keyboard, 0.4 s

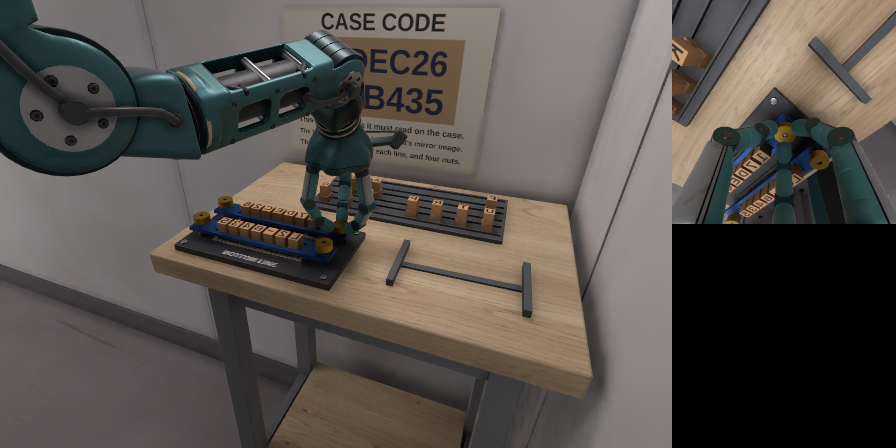R 2 304 540, -1 100 0, -19 0 -98, 19, tips 0 -17 152, 16 9 152, -15 8 151. Base. Camera 354, -1 50 87, 100 1 0

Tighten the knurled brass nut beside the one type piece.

> e20 x15 index 0 -2 -1
